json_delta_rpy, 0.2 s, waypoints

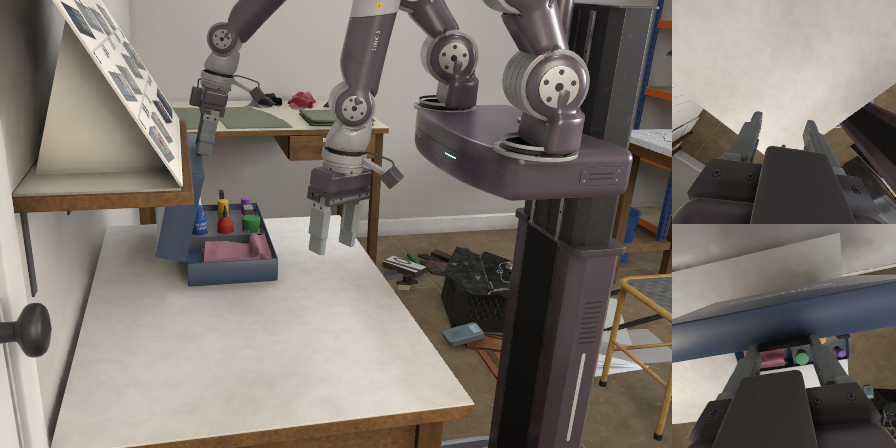R 561 -283 245, 23 0 -97, 0 -100 0, 70. L 378 145 182, 10 -1 -100, -83 -55 -7, 60. Base. Camera 612 1099 574, -23 -91 -35, -97 23 3

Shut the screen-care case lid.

{"right": {"position": {"x": -18.0, "y": -0.2, "z": -4.6}, "rotation": {"roll": 0.1, "pitch": 1.1, "yaw": 0.0}, "grip": 0.69}, "left": {"position": {"x": -0.3, "y": 0.3, "z": 0.1}}, "base": {"forward": -0.2, "left": -0.1, "turn_left": 0.0}}
